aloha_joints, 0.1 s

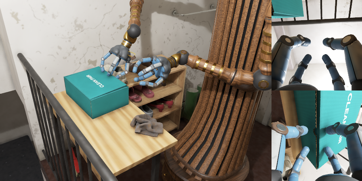R joints 85 74 -132 127 12 -49 114, 563 -349 120, 61 7 -79, 63 -64 44, 70, tips 0 -45 178, 45 0 178, 0 45 178, -45 0 179. L joints -40 -12 -18 112 -79 -61 26, 534 -74 214, 99 3 -14, -11 74 -67, 50, tips 0 35 179, 35 0 179, 0 -35 179, -35 0 178. Torso joints 486. Base. Camera 1120 840 777, -45 -73 -51, -85 52 1
[-0.694, -0.212, -0.315, 1.960, -1.373, -1.064, 0.446, 0.26, 0.000, 0.035, 0.179, 0.035, 0.000, 0.179, 0.000, -0.035, 0.179, -0.035, 0.000, 0.178, 1.483, 1.293, -2.302, 2.210, 0.204, -0.855, 1.995, 0.36, 0.000, -0.045, 0.178, 0.045, 0.000, 0.178, 0.000, 0.045, 0.178, -0.045, 0.000, 0.179, 0.486, 0.000, 0.000, 0.000]

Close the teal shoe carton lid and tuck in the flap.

[-0.694, -0.212, -0.315, 1.959, -1.373, -1.064, 0.446, 0.26, 0.000, 0.035, 0.179, 0.035, 0.000, 0.179, 0.000, -0.035, 0.179, -0.036, 0.000, 0.179, 1.483, 1.280, -2.314, 2.193, 0.190, -0.846, 1.997, 0.35, 0.000, -0.045, 0.178, 0.044, -0.001, 0.179, -0.001, 0.043, 0.178, -0.045, 0.000, 0.179, 0.486, 0.000, 0.000, 0.000]
